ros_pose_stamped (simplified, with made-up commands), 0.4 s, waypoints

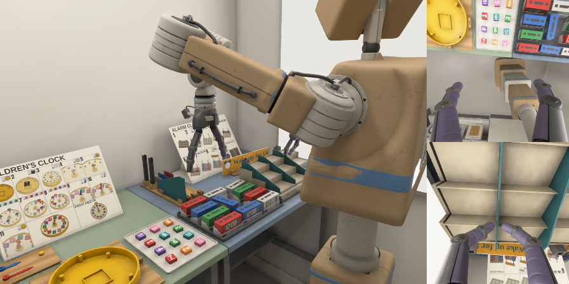R 465 -551 131, 36 -3 -93, 12 99 2, 12, tips 0 -15 146, 0 14 147. L 368 179 339, 0 0 -100, 0 -100 0, 126, tips 0 75 146, 0 -74 147. Base. Camera -169 811 636, 60 -74 -29, -78 -62 -3
right_pose: {position: {x: 0.4645, y: -0.5511, z: 0.1306}, orientation: {x: 0.059, y: 0.981, z: -0.003, w: 0.184}}
right_gripper: {position: 0.0125}
right_thumb: {thumb_x: 0.0000, thumb_y: -0.0147, thumb_z: 0.1460}
right_index: {index_x: 0.0000, index_y: 0.0144, index_z: 0.1467}
left_pose: {position: {x: 0.3681, y: 0.1792, z: 0.3387}, orientation: {x: -1.000, y: 0.000, z: 0.001, w: 0.001}}
left_gripper: {position: 0.1261}
left_thumb: {thumb_x: 0.0000, thumb_y: 0.0746, thumb_z: 0.1460}
left_index: {index_x: 0.0000, index_y: -0.0741, index_z: 0.1465}
base: {forward: 0.0000, left: 0.0000, turn_left: 0.000}

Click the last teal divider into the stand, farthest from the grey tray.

right_pose: {position: {x: 0.4642, y: -0.5231, z: 0.1587}, orientation: {x: -0.082, y: 0.982, z: 0.021, w: 0.169}}
right_gripper: {position: 0.0132}
right_thumb: {thumb_x: 0.0000, thumb_y: -0.0145, thumb_z: 0.1461}
right_index: {index_x: 0.0000, index_y: 0.0143, index_z: 0.1466}
left_pose: {position: {x: 0.3678, y: 0.1795, z: 0.3385}, orientation: {x: -1.000, y: 0.000, z: 0.001, w: 0.000}}
base: {forward: 0.0000, left: 0.0001, turn_left: 0.000}
